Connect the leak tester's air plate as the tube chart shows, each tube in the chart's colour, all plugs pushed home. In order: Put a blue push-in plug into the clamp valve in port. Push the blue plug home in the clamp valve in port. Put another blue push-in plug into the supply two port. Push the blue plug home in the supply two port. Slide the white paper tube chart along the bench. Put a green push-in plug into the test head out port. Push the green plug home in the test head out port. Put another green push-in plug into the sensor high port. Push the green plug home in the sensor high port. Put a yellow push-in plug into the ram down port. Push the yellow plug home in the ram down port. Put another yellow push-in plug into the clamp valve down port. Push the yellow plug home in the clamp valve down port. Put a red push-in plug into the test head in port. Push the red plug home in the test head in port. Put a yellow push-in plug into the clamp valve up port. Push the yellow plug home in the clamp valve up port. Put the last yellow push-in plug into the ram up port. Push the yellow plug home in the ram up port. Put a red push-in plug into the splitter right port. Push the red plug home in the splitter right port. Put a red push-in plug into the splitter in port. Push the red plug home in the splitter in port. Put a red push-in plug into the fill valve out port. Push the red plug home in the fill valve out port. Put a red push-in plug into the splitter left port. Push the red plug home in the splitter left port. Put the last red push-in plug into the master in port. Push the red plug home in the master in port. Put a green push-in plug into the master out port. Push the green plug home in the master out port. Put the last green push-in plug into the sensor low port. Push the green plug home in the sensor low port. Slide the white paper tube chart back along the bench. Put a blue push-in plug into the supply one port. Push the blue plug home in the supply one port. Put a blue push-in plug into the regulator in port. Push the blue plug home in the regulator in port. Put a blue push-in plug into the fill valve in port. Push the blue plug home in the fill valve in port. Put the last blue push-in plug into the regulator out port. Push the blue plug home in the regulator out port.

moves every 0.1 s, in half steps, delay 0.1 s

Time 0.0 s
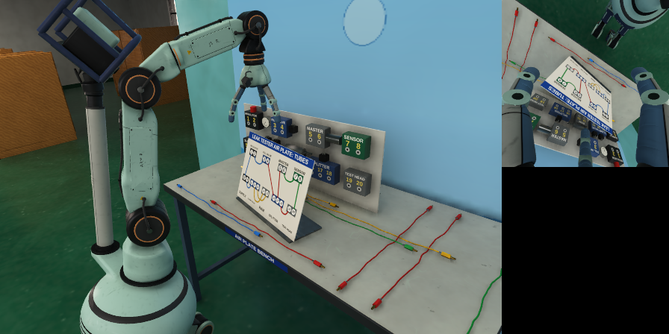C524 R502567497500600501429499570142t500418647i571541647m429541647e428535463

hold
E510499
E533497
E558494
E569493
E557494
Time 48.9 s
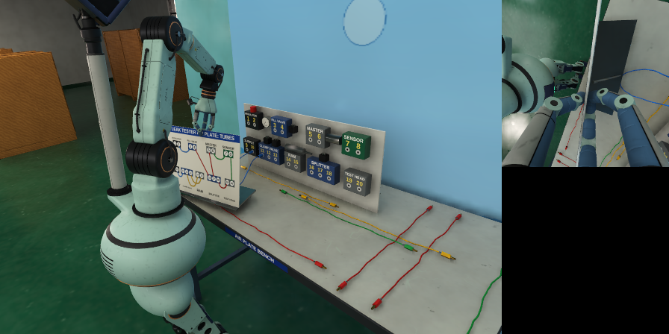C524 R438606583473595483581532549000t500495646i509505643m501508644e433505518

R448496552
R450496551
R451496549
R452496547
R454496544
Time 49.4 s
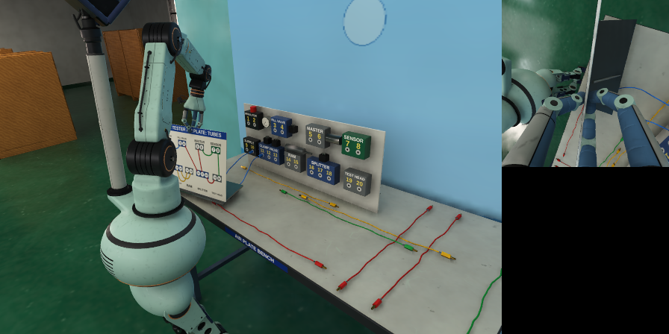C524 R424607597473595483581532549000t500495646i509505643m501508644e430510528

R456496541
R457496539502500501500
R460498536
R462500532
R464500529m532471455
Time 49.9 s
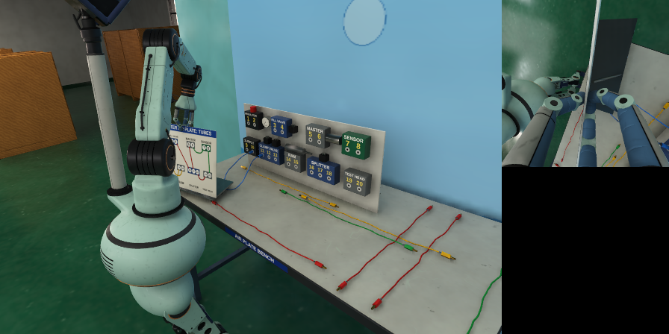C524 R413608607473595483581532549000t500495646i509505643m501508644e426514537

R469502525
R476506525
R486512522
R501514520
R515514517
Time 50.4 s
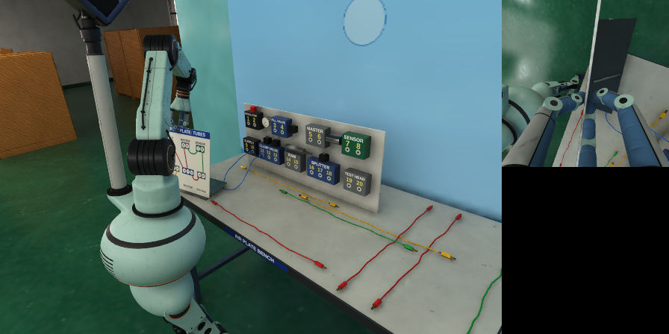C524 R405611614473595483581532549000t500495646i509505643m501508644e423519543

R520514513t501535470
R519514511
R517514507t501535470
R515512503t501535470
R510510499
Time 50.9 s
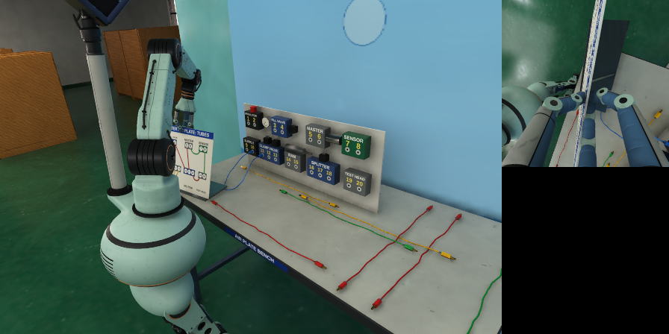C524 R409613618472595484581532549000t500495646i510505643m501507644e425522547

hold
hold
hold
R502512497499500497500t501528479i471484476m528479469
R504508498t500511494i489494493m511490491
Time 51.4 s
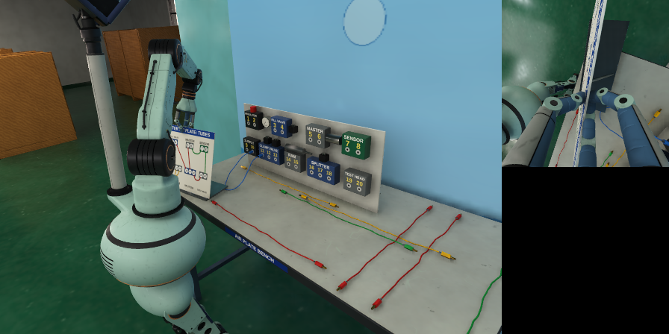C524 R410613619472595484581532549000t500495646i510505642m501508644e425522547

R506496499t500499500i501500500m499500500
R509482501500502500500t500497500i502501500m497501500
R516472506507506504500t500496499i503502500m496502499
R522470507511510509500t500484499i511507502m483505500
R532482507511516517500t500482499i510507503m481506501
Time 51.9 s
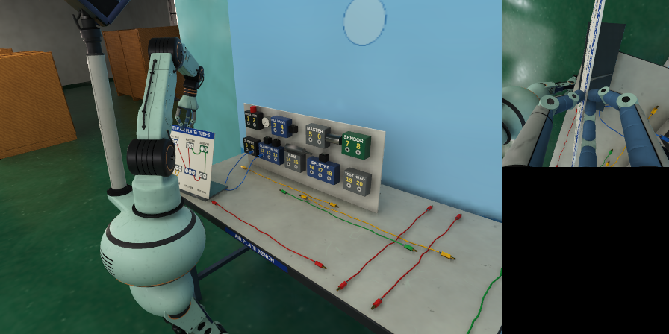C524 R412609620470595487582532548008t500490646i513506643m497511644e426521546

R537498510512522522500t500489500i505504502m484502502
R541512510511526524500t500498501i500501502m493499502
R539520509509528523500t500502501i499500501
R538528508509528523500
R539538509507528522500t500504499
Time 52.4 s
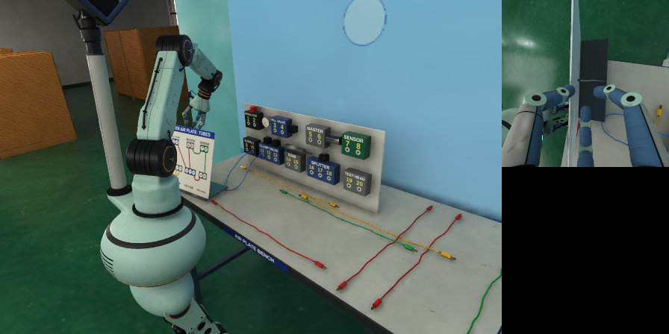C524 R422610623451587505583545533035t500471648i520511647m480512647e435520542

R540548512506528521500t500510497
R542558513505530518500t500518496
R542566513504532512500t500527494m500499500
R540574512504534508500t500538492
R539582514502534504500t500549490
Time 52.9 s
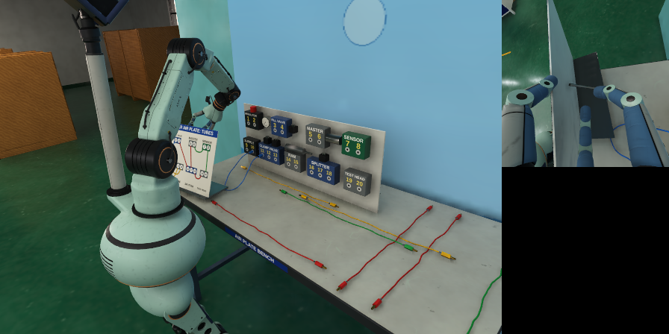C524 R432616625436572525576563514054t500441650i520511647m480512647e444523543

R540590512500534500500t500562487
R540594512501534496500t500574485
R532574514502534497500t500534491
R527544506502532497500t500489505
R525536502503528499500t500480509
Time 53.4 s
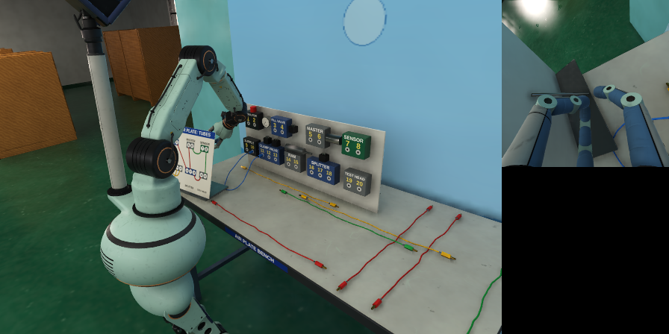C524 R441633629440567543572569493016t500499637i520511647m480511647e452529546

R517524504502520501500t500485506
R509516504500512500500
R503506502500506500500t500497501
hold
hold
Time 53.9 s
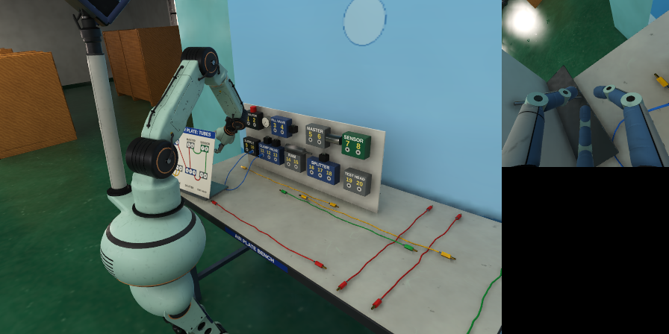C524 R446639630447566553569570482030t500477646i520511647m480511647e454531546

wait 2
B500498500
B500495500
R501500498 B501492500
B502488500
B502485500
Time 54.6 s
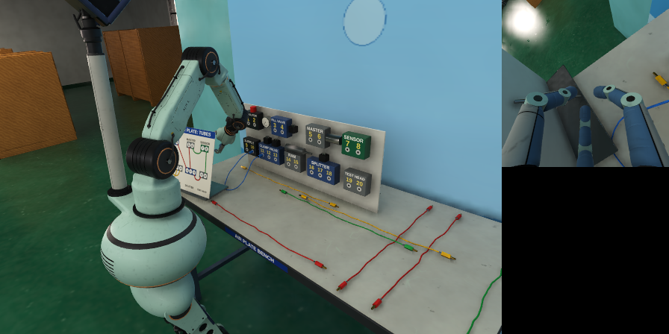C524 R447639628447566553569570482030t500477646i520511647m480511647e455531545

B502482500
B502479500
B502476500
B503473499
R501500498 B503471499
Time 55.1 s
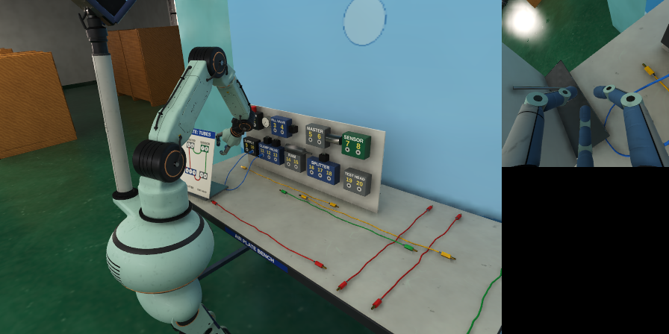C524 R455639622447566553569570482030t500477646i520511647m480511647e463531538

B503469500
B504467500
B504465500
B504463500
B504463500
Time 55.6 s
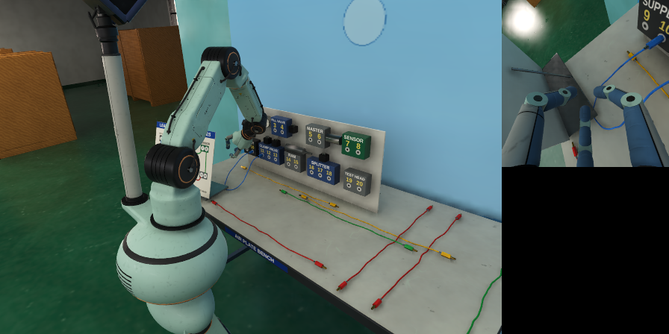C524 R468639610447566553569570482030t500477646i520511647m480511647e476531527

B504461499
B504461499
B504460500
B504461500
B504462500
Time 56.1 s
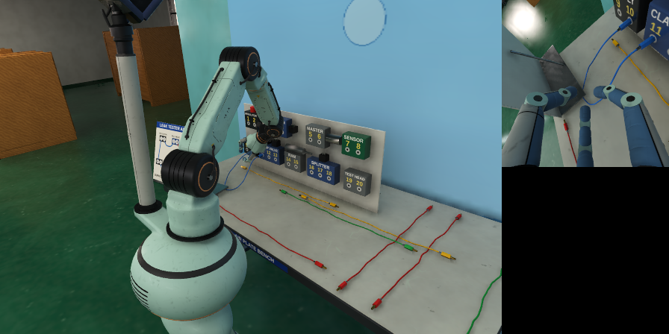C524 R482639597447566553569570481030t500477646i520511647m480511647e492531513

B504462500
B504462500
B504464499
B504465499
B504467500
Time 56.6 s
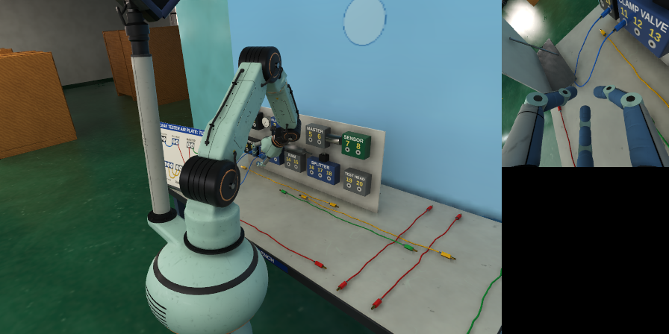C524 R498639584447566553569570481030t500477646i520511647m480511647e507531499

B504468500
B503471500
B503473500
B502477500
B502479499
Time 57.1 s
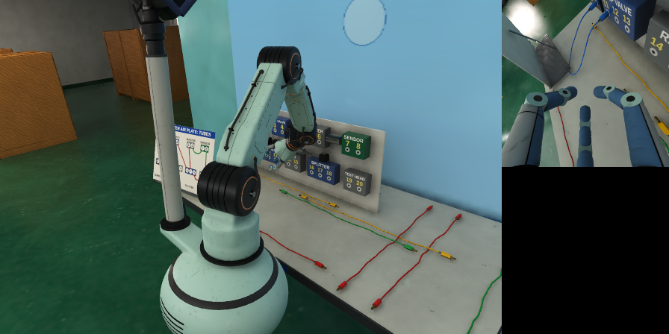C524 R512639571447566553569570481030t500477646i520511647m480511647e520531488

B502482499
B502485500
B501489500
B501493500
B500496500
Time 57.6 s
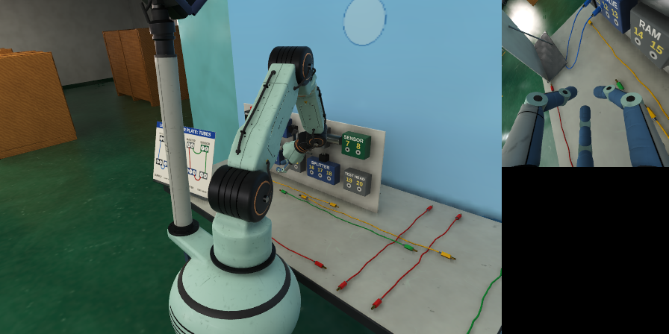C524 R519639565447566553569570481030t500477646i520511647m480511647e527531482

hold
hold
hold
hold
hold
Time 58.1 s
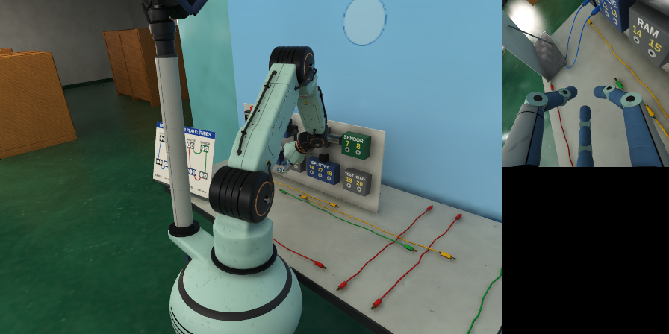C524 R520639564447566553569570481030t500477646i520511647m480511647e527531481

R506500499500506500500t500502500i497498499m504498499
R514506500502512501500t500511496i485492493m515492493
R524528499499520502500t500505498i493496497m507496497
R535556501496526502500t500513494i484491491m516491491
R537578505495528504500t500496503i507504504m493504504
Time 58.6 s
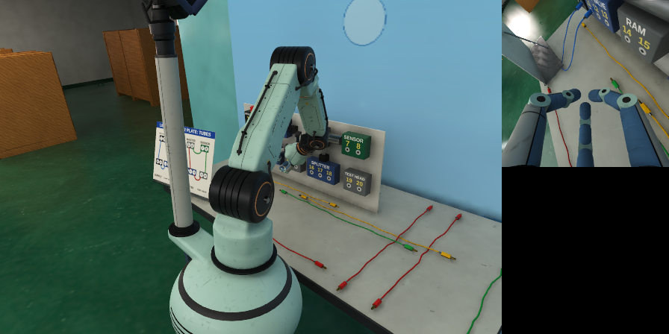C524 R523642564452566558567570475011t500484644i511506643m489506643e529531481

R537592510493528503500m492505505
R527584513493522500500t500492504
R516572513496516499500
R506552513497508501500
R500536512498504499500
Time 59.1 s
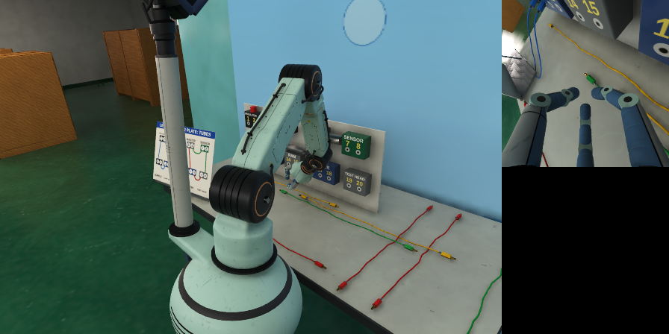C524 R531663567463568563558570458023t500480647i517510646m484510646e534545489

R498516506
R499504502
hold
hold
R489516517
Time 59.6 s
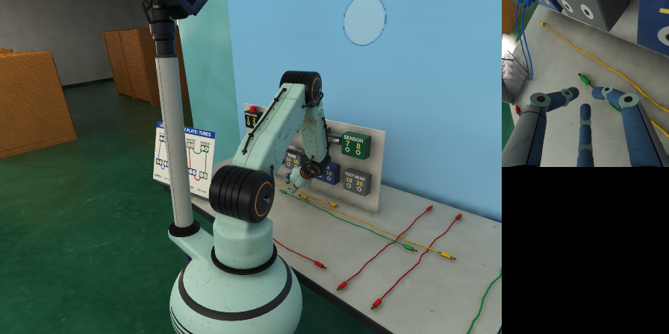C524 R531668569465569563558569457024t500480647i517510646m483510647e534548491

R481534533
R475544541500498500500
R478542541
R482536531
R487526523
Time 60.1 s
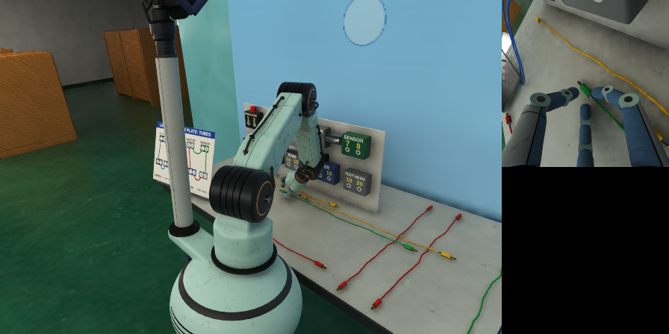C524 R526676577464569563558569457024t500480647i517510646m483510647e532557497

R492512512500500500500
R498506503m498503501
Rm496505502
Rm495506503
Rt500508500i491495500m502501502
Ri479488487
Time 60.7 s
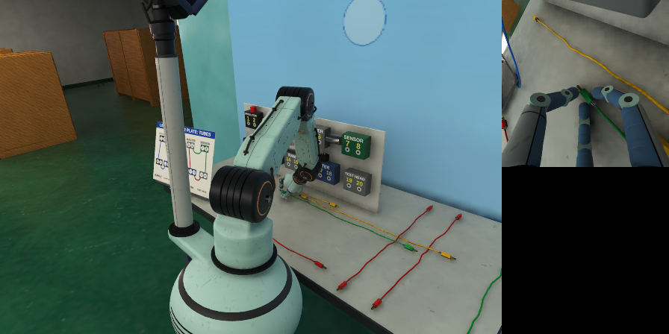C524 R525679579464569562558569457021t500480647i517510646m486506645e531561499

Ri479488487m517492492
Ri479489485m522491485
Ri479492484
Rt500503499i477494483m520495487
Rt500504498i477495483m519496488
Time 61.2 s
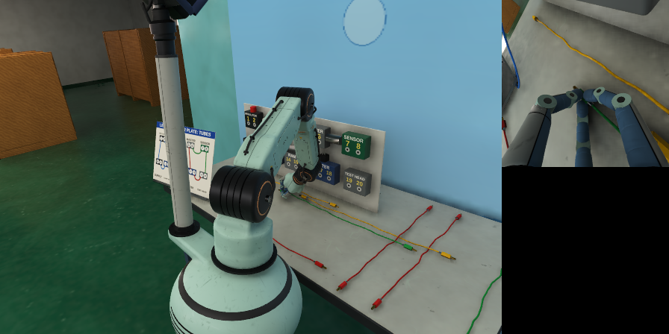C524 R525680580464569562558569457006t500487647i509500643m489501644e531561500

Rt500506497
Rt500507497
Rt500507497m520497488
hold
hold
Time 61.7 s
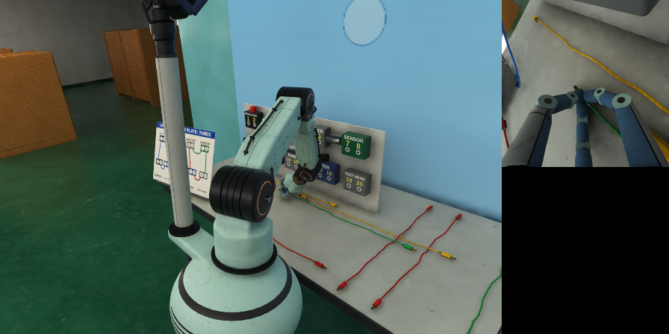C524 R525680580464569563558569457005t500489646i508501642m488500644e531561499

R500490500
R498480499
R498466499
R497462498
R498472499
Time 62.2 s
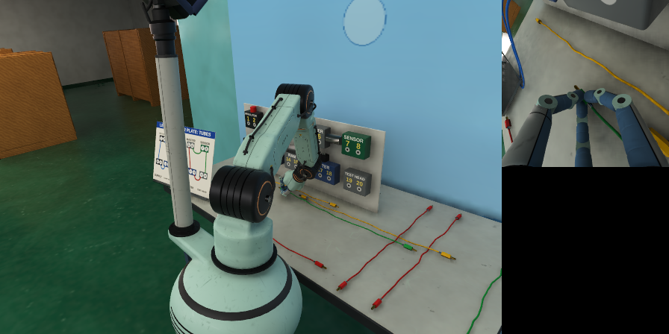C524 R524677579464569563558569457005t500489646i508502642m488501644e530558498

hold
hold
hold
hold
hold
R502482494494504498500
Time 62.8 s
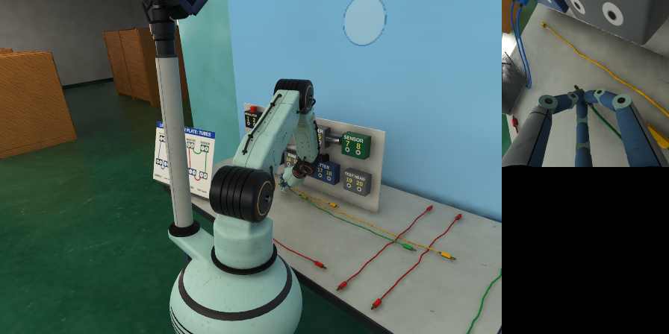C524 R524672579464569563558569457005t500490646i508502642m488500644e530555497

R503464488489510498500
R508454477483516496500
R512454467479520496500
R520456463478526493500
R525460459479530491500
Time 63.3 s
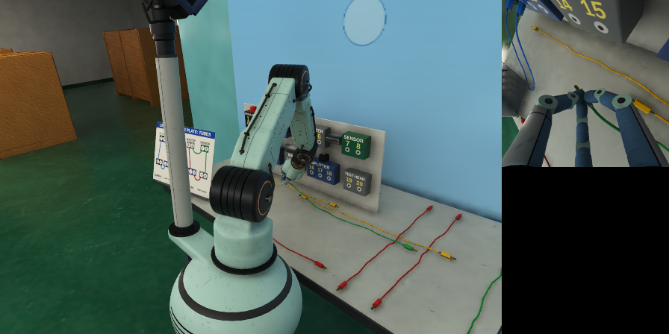C524 R527662574474578557553561441005t500490646i508502642m488500644e526543493

R527466458481532492500
R532468459482534491500
R535472458488536490500
R536476459490538489500
R536480459493536488500
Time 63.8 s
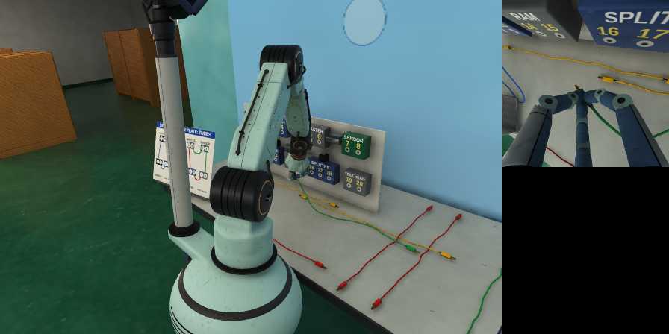C524 R536654562498587550535547419005t500490646i508502642m488500644e521529484

R539482459496536488500
R543486456495536489500
R544490455496538488500
R545492458499538487500
R545494458500536488500
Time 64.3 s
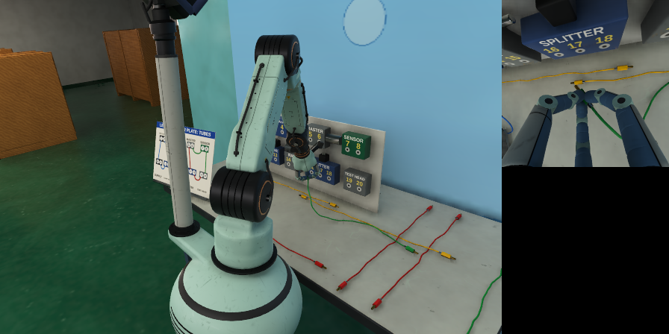C524 R548649551523587543509542410005t500490646i508502642m488500644e518523478

R549494455502536487500
R550496454503538488500
R549500455506536487500
R552504453507536486500
R555506452510536488500
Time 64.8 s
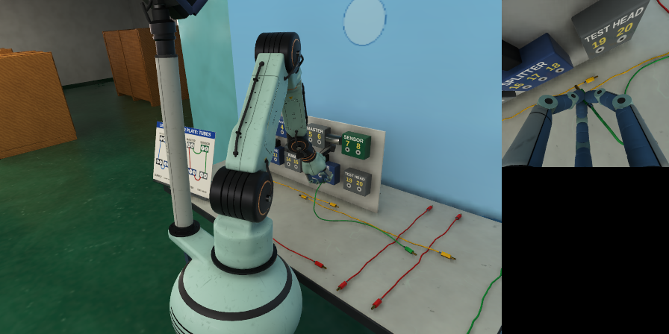C524 R563648539546582535484546413005t500490646i508502642m488500644e518521475

R556510451513536487500
R557516454515532488500
R557522456517530489500
R550526471515524491500
R540526486512516493500
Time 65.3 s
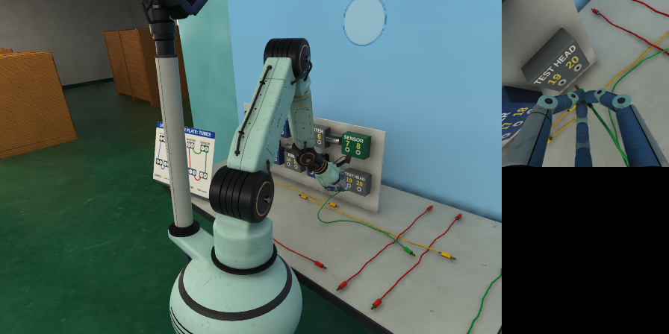C524 R579652526563572529465560428005t500490646i508502642m488500644e524525477

R526522498508510496500
R513514502
R505506503501502498500
hold
hold
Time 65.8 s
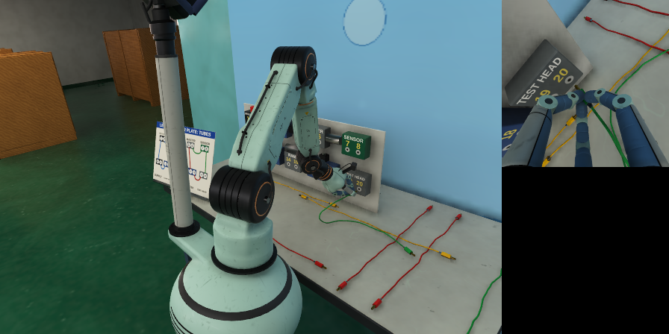C524 R584656526567569528462564433005t500490646i508502642m488500644e528531481

hold
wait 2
R508498503502490497500
R516498505506484494500
R516498508505488496500
R516500513
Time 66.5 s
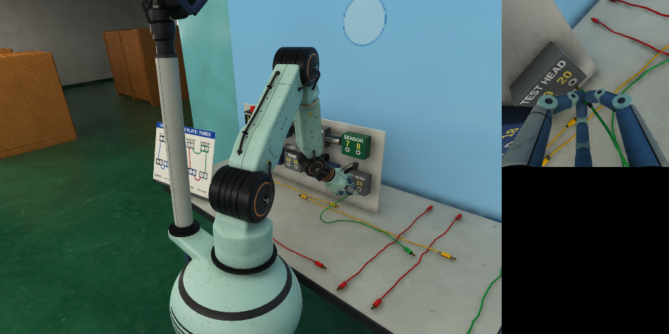C524 R585655527567567533467566433005t500490646i508502642m488500644e530531480

R515500514
R512500510
R511498509
R512498508
R508500505
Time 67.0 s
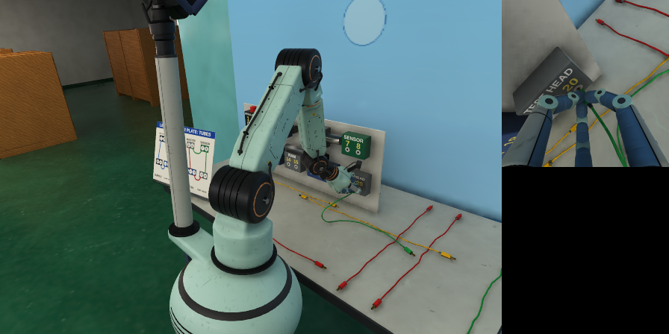C524 R589655530566566535469567432004t500491646i508503642m487500644e532532480

hold
R505500503
hold
Rt500498501i484494488m515495491
Rt500499500i494498496m506499497
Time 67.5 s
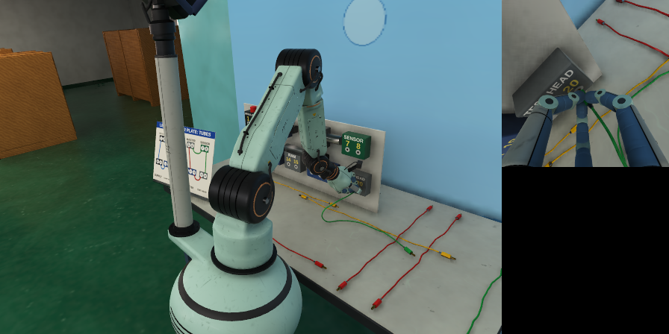C524 R589655530566566535469567432004t500491645i507503642m487501644e532532480

R503498502i501501500m499501500
R501498503500502500500t500497500i503502501m497502501
R496498499500504500500t500496500i504502500m497502500
R491500496500506500500t500497500i503501500
R488502492500508500500t500496500i502501501m500502500
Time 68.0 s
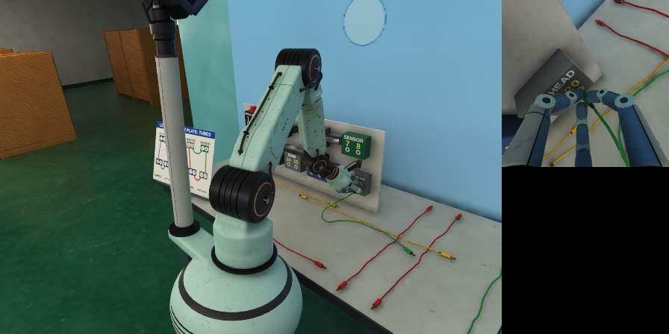C524 R589655530567566534468567433010t500488646i510505643m484502644e531532480

R490504493500508500500t500496501i503502503m501504502
R492506495500506500500t500496501i503503503m501505502
Ri503503503m500504502
R498502499500502500500
Ri502501501m499502501
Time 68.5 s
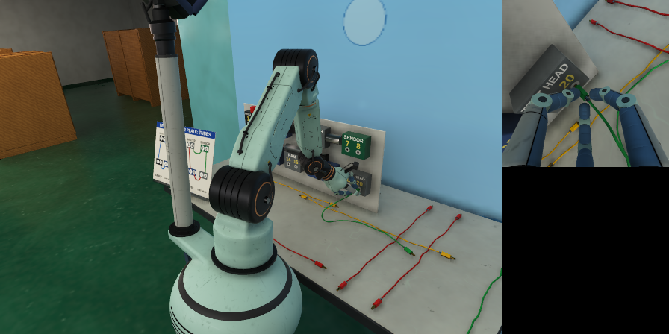C524 R587656528569566530464567435019t500482647i514508646m484508646e530532482

hold
Ri490494499m509496500
Ri479488486m522488486
Ri479488486m522488486
Ri480489485m521489485
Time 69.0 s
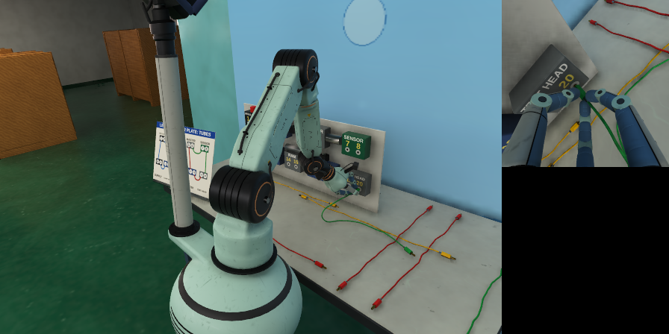C524 R587656528569566530464567435008t500482647i508502644m491503644e530533482

Ri478492484m522492484
Ri477494484m523494484
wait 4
R504500505
R509502508
R516502513
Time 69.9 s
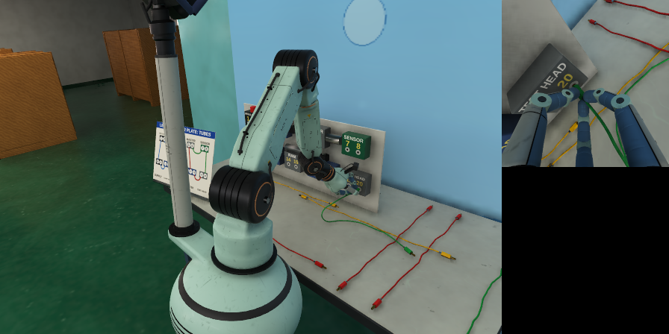C524 R587656528569566530464567435007t500481647i508501642m491501643e530533482

R521502519
R523502520
R520500518
R517498518
R513498516
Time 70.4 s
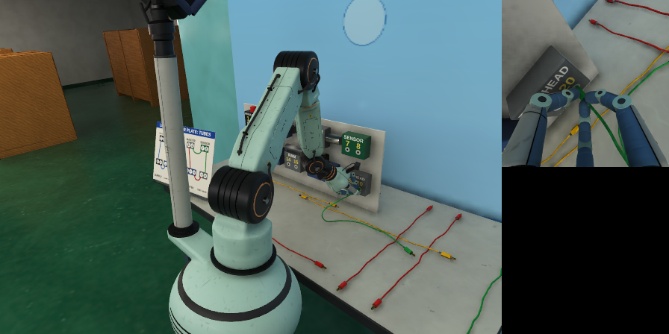C524 R588656530568567529463566435008t500482646i507504642m491504643e531534482

R506498506
R497500498
R497500498
R498500499
hold
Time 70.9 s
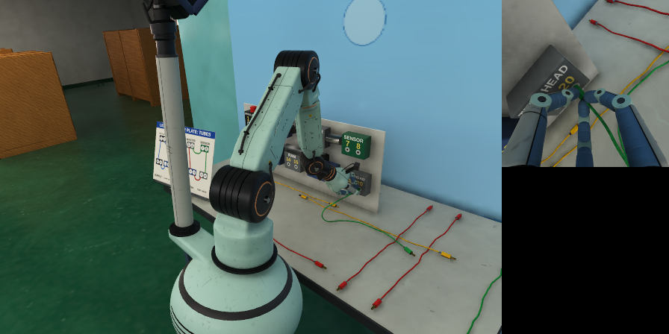C524 R588657529569566530464567435008t500481647i508502642m491502643e531533482

hold
R497496501t500499500i497503499m503503499
R494492498i513511505m489511504
R484486495i514513505m488512504
R479478488i513510505m489509504
R476470482500506500500i503502501m497501501
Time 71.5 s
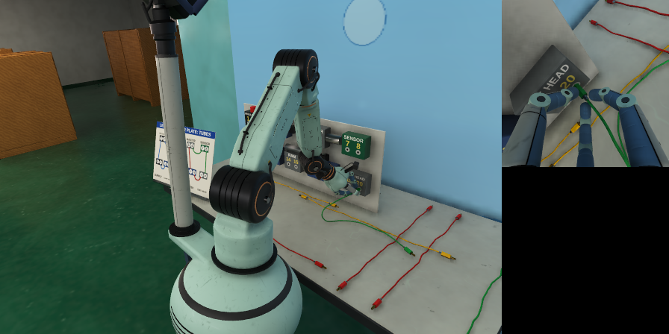C524 R586655529569566530464567435022t500480647i516510646m484510646e529532482

R477462477503514499500i498497500m502498500
R485460468508524498500i496496499m503497499
R497462465511532498500
R508468462508536498500
R516474465508536498500
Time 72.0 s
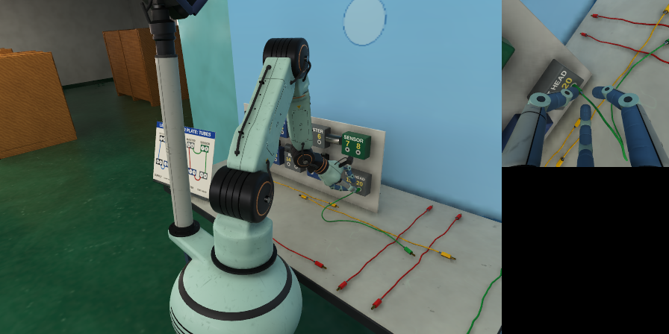C524 R582645521574564522455571445025t500480647i518510647m482511647e523524477

R519480467509536497500
R521482468509538497500
R521484471508538498500
R521488471508536498500
R523490472508536498500
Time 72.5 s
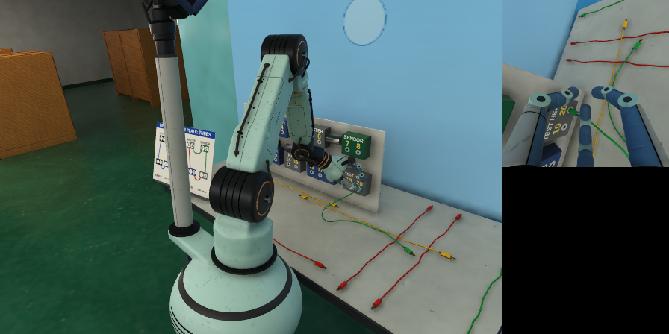C524 R587640512579562501441575469024t500480647i517510647m482510647e522523475

R525492473508536498500
R525492473508536498500
R525494473510536499500
R526494474510536499500
R526496474510536499500
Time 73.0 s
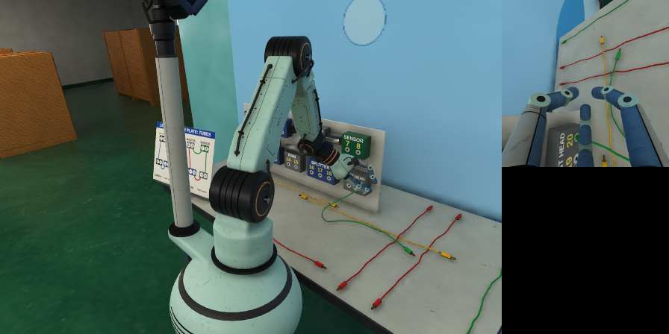C524 R593637504576562480436577497024t500480647i517510647m482510647e525524475

R526498474510536499500
R528500475510536499500
R528502475509534501500
R528504475511534502500
R528506475512536500500
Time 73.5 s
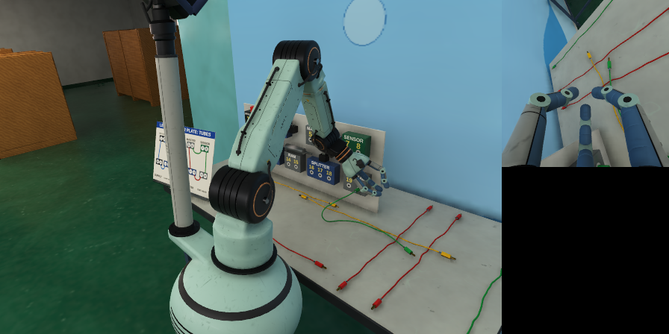C524 R600637496566565462440576525024t500480647i517510647m482510647e531527475

R528510475509536501500
R524514478508530503500
R522516481508526503500
R517516485504520501500
R511514490502512501500
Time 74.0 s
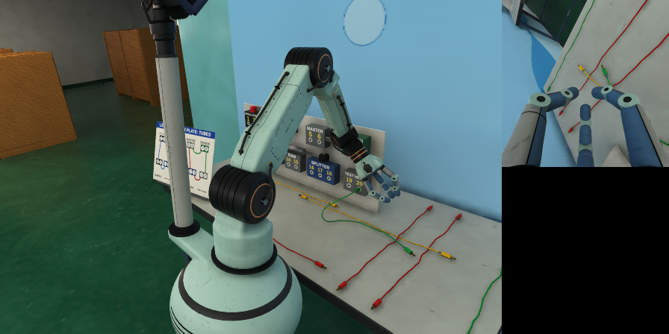C524 R607641490552570450449572548024t500480647i517510647m482510647e538532475

R506510494502506501500
hold
hold
hold
R497506498501500498500t500499500i501501500m499500500
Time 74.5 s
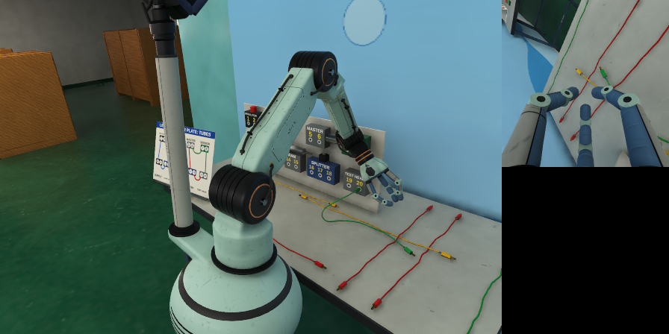C524 R608643488548571448452571552024t500480647i517510647m482510647e540534475

R497514493
R499534490501500498500
R500554488
R502570487
R503574485499502502500
